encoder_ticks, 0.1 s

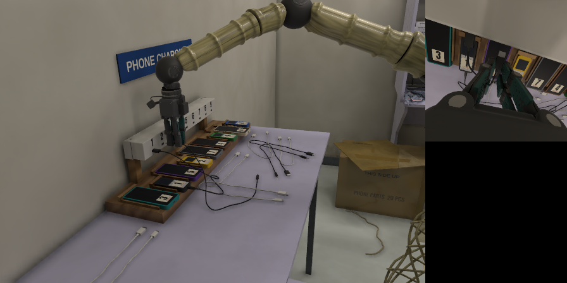R joints 117 22 37 64 -46 -69 49, 955 -257 961, 0 0 -100, -47 -88 0, 15. Torso joints 595. Base. Camera 901 799 1356, -6 -93 -36, -100 8 -5
3382,2298,2466,2775,1529,1264,2602,15,595,0,0,2048

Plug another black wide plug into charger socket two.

3370,2294,2467,2753,1532,1260,2591,0,595,0,0,2048
